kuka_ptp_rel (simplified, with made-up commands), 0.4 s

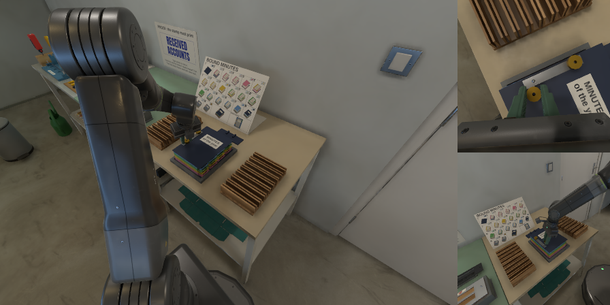R joints 39 40 85 14 37 145, 481 -379 891, 34 -9 -94, -23 -97 0, 22. Torso joints 419. Base. Head -44 45. Camera -111 -59 1462, 50 -49 -71, -70 -72 0

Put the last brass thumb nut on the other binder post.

PTP_REL {A1 -0.64, A2 1.13, A3 -2.10, A4 -0.60, A5 0.83, A6 1.21}
GRIP(0.0)
